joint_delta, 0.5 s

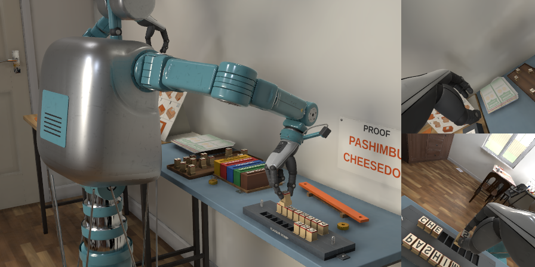R joints 85 96 -98 104 90 -101 -156, 238 -559 107, 4 -18 -98, -98 20 -8, 5, tips 15 32 124, 16 59 125, 6 45 62. L joints 108 58 -49 127 87 -112 63, 411 250 429, 0 0 -100, -100 0 0, 39, tips 15 -19 124, 24 -74 125, 6 -74 125. Torso joints 256. Base. Camera -729 -1403 589, 61 75 -24, 77 -64 -3

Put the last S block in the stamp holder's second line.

R458478468462477569468495t502519494i503483493m500499501 L500500500500500500500499t500500500i500501500m500500500 B500500500
